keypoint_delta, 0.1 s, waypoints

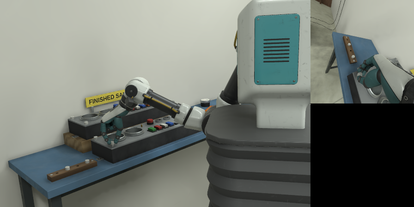R -186 449 1264, -2 100 0, -100 -2 8, 6, tips 15 36 124, 24 58 125, 6 56 125, -10 42 56, -22 42 51. Base. Camera 535, -1 24 97, 100 6 0

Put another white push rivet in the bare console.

R500508500493499500505499499t502516494i498491497m500492496r500500500l501500500 B500500500
